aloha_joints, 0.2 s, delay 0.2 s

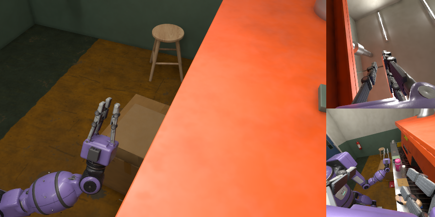R joints 73 58 -9 101 -47 85 -3, 433 -58 655, -18 90 -39, 91 0 -42, 128. L joints 18 -2 33 105 21 55 -78, 402 471 456, 9 48 87, -99 -6 13, 23. Torso joints 533. Camera 744 -107 1090, -22 69 -69, 94 33 4
[0.322, -0.042, 0.583, 1.833, 0.372, 0.953, -1.367, 0.18, 1.275, 1.008, -0.157, 1.759, -0.819, 1.488, -0.046, 1.00, 0.533]

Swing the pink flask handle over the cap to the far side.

[-0.004, 0.050, 0.493, 1.905, 0.155, 0.770, -1.383, 0.18, 1.275, 1.008, -0.157, 1.759, -0.819, 1.488, -0.046, 1.00, 0.533]
